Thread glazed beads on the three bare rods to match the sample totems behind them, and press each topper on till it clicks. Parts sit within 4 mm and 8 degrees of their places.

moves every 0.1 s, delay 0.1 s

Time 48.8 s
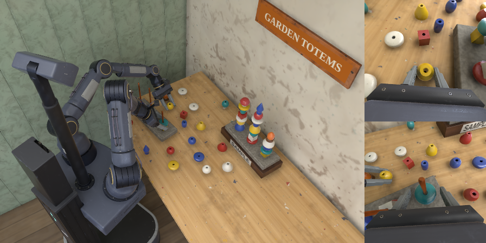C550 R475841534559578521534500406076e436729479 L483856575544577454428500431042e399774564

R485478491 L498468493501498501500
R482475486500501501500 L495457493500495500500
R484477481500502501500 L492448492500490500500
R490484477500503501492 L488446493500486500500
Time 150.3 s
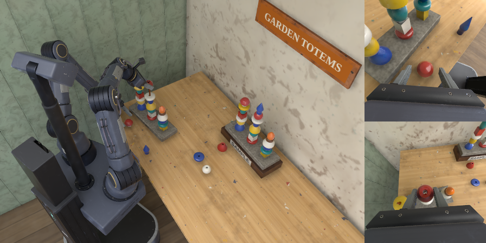C550 R460791553554578532550500414042e427719460 L425851545559578478465500406072e357734548

R500520498 L505511497500500500460
R500525498 L502506498500500500460
R500524499 L501502498500500500460
R500518498499500500522 L500500499500500500460
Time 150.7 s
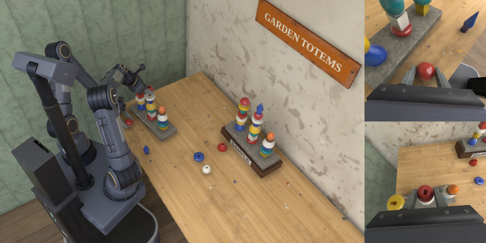C550 R460800553555577532551500414042e425720463 L427855544559578478465500406047e359739553

R500510498 L500500499500500500490
R500505498 L500500499500500500490
R500502499 L500500499500500500490
hold
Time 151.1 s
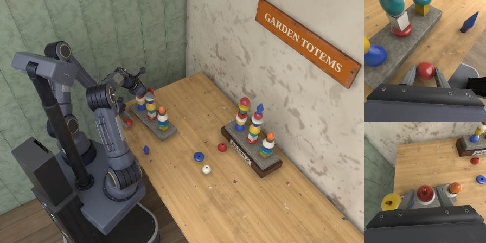C550 R459804553555578531551499414063e424722465 L427855544559577478465500406046e358739553

hold
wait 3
R494500495501501500500
R487501491501502499500
R477505484501504499500
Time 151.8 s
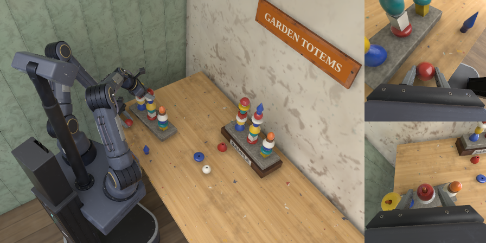C550 R458805552555578531550500413064e423722465 L427855544559577477465500406046e358739553

R472511477501506499500
R471517470500508499500
R475522464500511500493
R483527458499514502500
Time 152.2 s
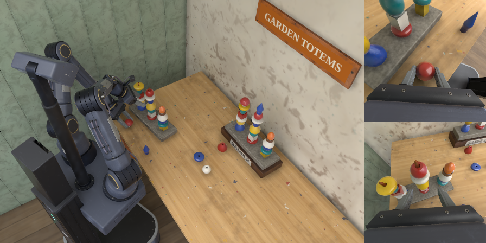C550 R447810542559576526541500409064e415723461 L427855544559577477465500406046e358739553

R490530453499516504500
R497531449499518505500
R502530446499519504500 L500499499
R506528446499520503500 L501493499
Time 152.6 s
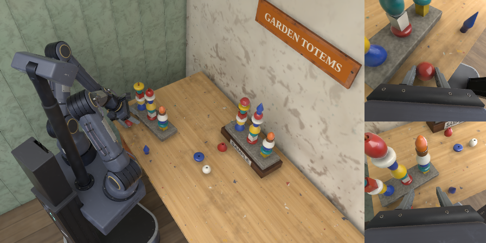C550 R443822523559580512519501402057e408724458 L427855544559577477465500406046e358739553

R508526448499519502500e498501499 L502485499
R508522454500516500500e500501502 L504471498500499499500
R506518463500512498500e500502505 L505460499
R502512476500508496500e499503507 L505451500500499498500
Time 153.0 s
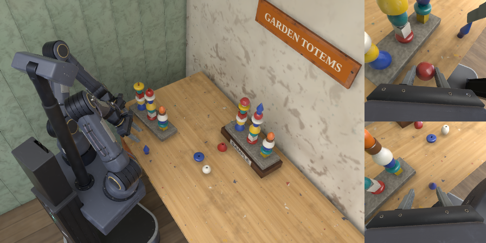C550 R447833503560580497494500400057e406725456 L428847544560577478466500406046e359734548

R500507487499506497500 L505446501500499498500
R500502494499503498500 L505446503499497499500
L505446507499496499500
L506446511500494499500
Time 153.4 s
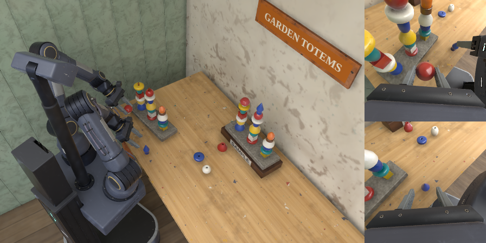C550 R447836499563578492487500401057e405726459 L430825546562576480469500405046e354721530

L506448516500493500500
L508452522500491500500
L512455528500489501500
L516460531500488502500
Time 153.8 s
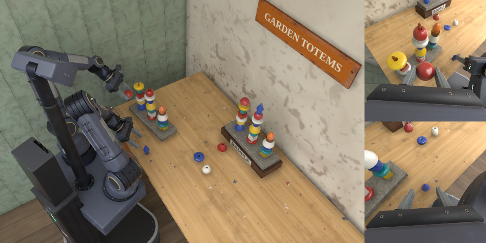C550 R447835499563578492487500401057e405726459 L432804554564576487480500402046e347717518

L519466532500488502500
L520477529500489501500
L519486526501491501500
R500500499 L514495518501494500500
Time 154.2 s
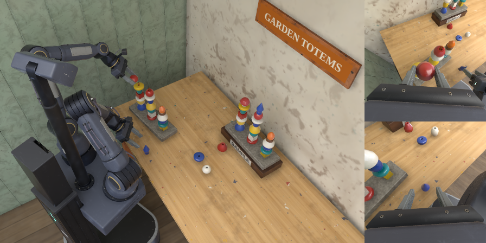C550 R447835499563578492487500401057e405726459 L440792567563578497495500400046e349717519

L509499511
L504500504500498500500
L501499500500499500500
hold
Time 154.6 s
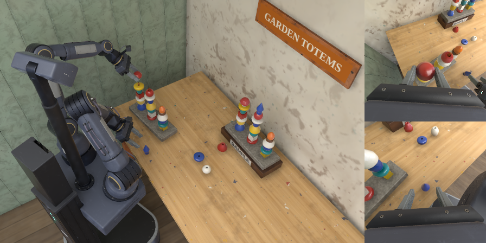C550 R447836499562578492487500401057e405726459 L443792572563578500500500400046e353718522

hold
hold
hold
L501499498
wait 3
R503506498 L501504498
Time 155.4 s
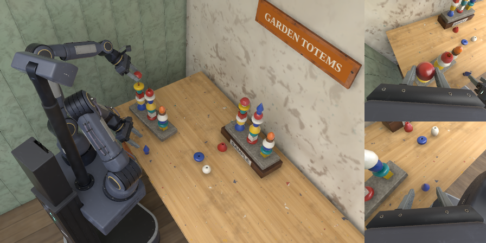C550 R447836499562578492487500401057e405726459 L444792572563578500500500400046e353718522

R506513498 L501511498
R509520498 L501516498
R511523498 L500516498
R512526497 L500514499
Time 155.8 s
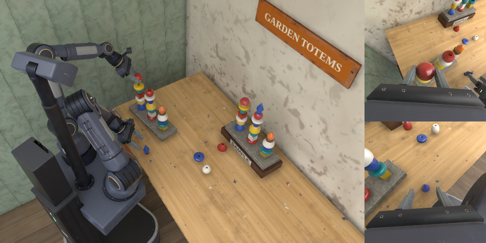C550 R449840499563578492487500401057e403729463 L444796571563578500500500400046e354718523

R511525497 L500511498
R509521497 L500509498
R508516498501500501460 L500510497
R506511499501500501460 L501510498
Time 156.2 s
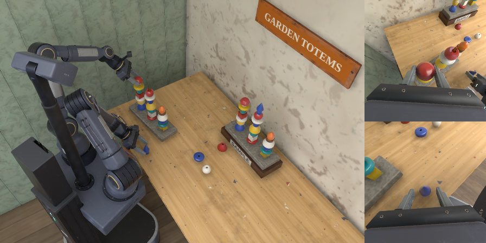C550 R453851498563577492487500401057e399736471 L443801571563578500500500400046e355719525

R503506499500500500460 L501509498
R501503498 L501508498
R501501499500500500460 L501509498
R501500499500500500468
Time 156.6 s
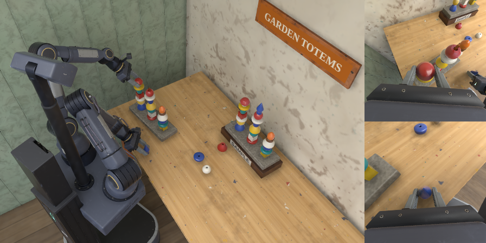C550 R455854498563578492487500401032e399738474 L443803571564577501500501400046e355719526

L502509498
hold
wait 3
L502503498
L502497498
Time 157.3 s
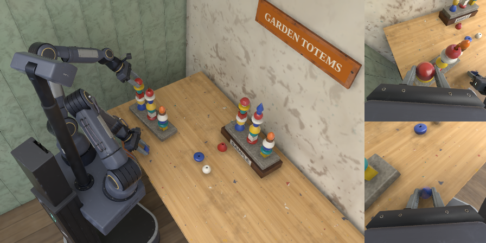C550 R455854498563578492487500401031e399739474 L443803572564577500500500400046e355719526

L502496498
hold
hold
L502497498500500500522
